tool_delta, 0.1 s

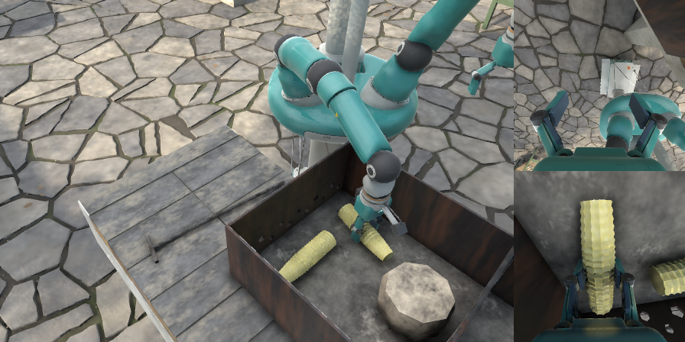R 269 840 625, 0 100 0, -88 0 -48, 41. L 560 543 808, 0 100 0, -100 0 8, 96. Camera 864, -1 70 71, 100 1 0

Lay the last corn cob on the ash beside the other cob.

R500500501500500500517
